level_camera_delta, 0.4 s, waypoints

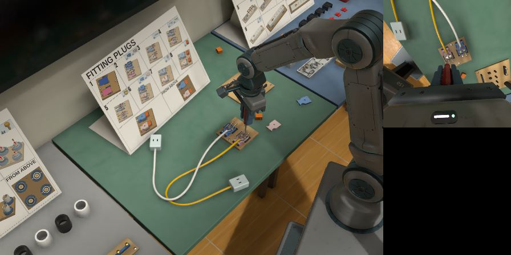R 142 1060 941, -1 100 1, -43 -1 90, 20. Base. Camera 1932, -2 76 65, 100 2 0

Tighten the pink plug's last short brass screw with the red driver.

R499502501499508499494
